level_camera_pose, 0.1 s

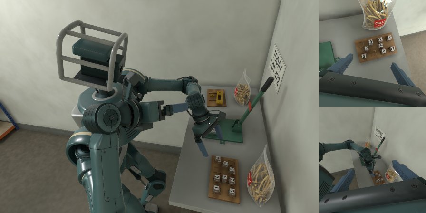R -12 338 444, 63 42 65, 77 -36 -52, 110. L 162 642 560, 32 90 -29, -68 1 -73, 110. Base. Camera 1671, -6 60 80, 100 10 0
R497585361563542565577464448110 L541661390532590471432501427110 B500500500

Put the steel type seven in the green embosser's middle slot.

L541661389532590471433500426110
